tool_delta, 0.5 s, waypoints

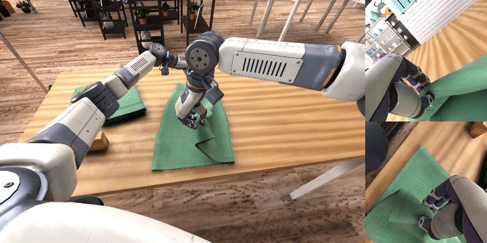R 54 388 318, 48 87 7, -87 49 -12, 2, tips 16 40 123, 21 57 125, 4 58 124, -12 53 122, -28 55 109. L 75 452 640, 46 88 6, -88 47 -12, 1, tips 16 -42 122, 20 -57 125, 4 -57 124, -13 -54 122, -28 -56 109. Base. Head 22 50. Camera 541, 0 77 64, 100 0 0

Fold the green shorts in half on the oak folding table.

R502563524510497496498t501507497i500494498m500498499r500500500 L500531508509502504499t500494498i500504499m500502499r500500500l500499500 B500500500
